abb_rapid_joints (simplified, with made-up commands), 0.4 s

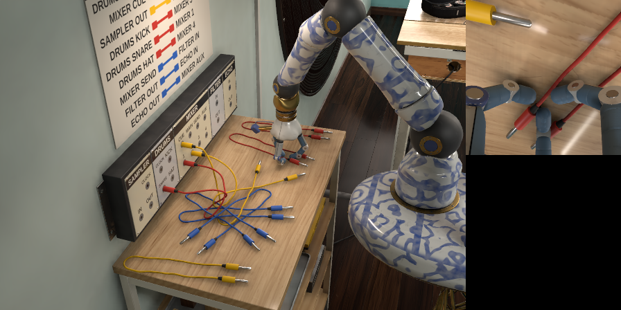R joints 7 39 -18 111 21 33 59, 461 -165 1, 0 0 -100, -15 -99 0, 20, tips 0 -18 132, 16 9 133, -16 9 133. Torso joints 582. Base. Camera 90 1079 896, 33 -76 -56, -93 -37 -5
MoveAbsJ [7.4,38.6,-18.4,111.1,20.7,33.5,58.9], v10, fine, tool0;
g_MoveTo 20.3;
Set_thumb [0.0,-18.1,132.4];
Set_index [15.8,9.2,133.1];
Set_middle [-15.5,9.1,132.7];
Set_torso [582.2];
Set_base [0.0,0.0,0.0];

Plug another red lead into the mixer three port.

MoveAbsJ [7.5,39.1,-18.3,111.0,20.8,33.2,58.8], v10, fine, tool0;
g_MoveTo 20.2;
Set_thumb [0.0,-18.9,132.3];
Set_index [15.8,9.1,133.1];
Set_middle [-15.6,9.7,132.8];
Set_base [0.2,-0.1,0.0];
